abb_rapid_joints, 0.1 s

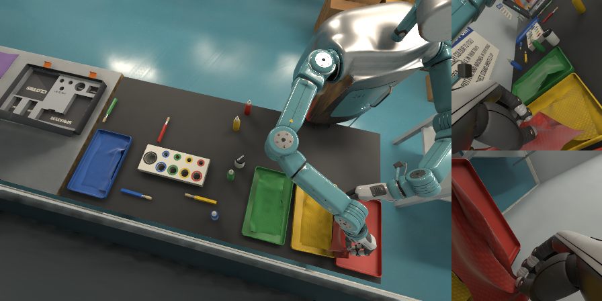R joints 88 47 -83 80 81 -47 -32, 649 -271 141, 30 -23 -93, 54 84 -3, 0, tips 16 45 121, 21 58 124, 4 56 124. L joints 85 -8 -79 56 97 -57 -48, 498 -185 140, 9 -11 -99, 19 98 -10, 0, tips 15 -47 122, 21 -60 125, 4 -63 124. Torso joints 283. Base. Camera 533 -695 1003, -37 11 -92, 26 97 2
T_ROB_R: MoveAbsJ [88.0,47.4,-83.2,79.6,81.1,-47.2,-32.1], vmax, fine, tool0;
T_ROB_R: g_MoveTo 0.0;
T_ROB_R: Set_thumb [16.1,45.0,121.3];
T_ROB_R: Set_index [20.9,58.4,124.2];
T_ROB_R: Set_middle [4.4,56.3,123.6];
T_ROB_L: MoveAbsJ [85.2,-8.1,-79.1,55.5,97.2,-57.2,-47.9], vmax, fine, tool0;
T_ROB_L: g_MoveTo 0.0;
T_ROB_L: Set_thumb [15.3,-46.8,121.6];
T_ROB_L: Set_index [21.4,-60.0,124.6];
T_ROB_L: Set_middle [3.9,-63.0,123.6];
Set_torso [283.5];
Set_base [0.0,0.0,0.0];

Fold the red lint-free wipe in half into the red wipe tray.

T_ROB_R: MoveAbsJ [87.3,44.7,-84.0,77.4,79.8,-46.4,-31.1], vmax, fine, tool0;
T_ROB_R: Set_thumb [16.5,53.8,117.4];
T_ROB_R: Set_index [20.4,49.9,121.2];
T_ROB_R: Set_middle [4.5,54.5,122.8];
T_ROB_L: MoveAbsJ [85.5,-6.1,-82.5,55.4,102.2,-54.4,-51.5], vmax, fine, tool0;
T_ROB_L: Set_thumb [17.1,-56.4,117.7];
T_ROB_L: Set_index [20.3,-51.5,122.2];
T_ROB_L: Set_middle [3.9,-63.1,122.8];
Set_base [-0.1,0.0,0.0];
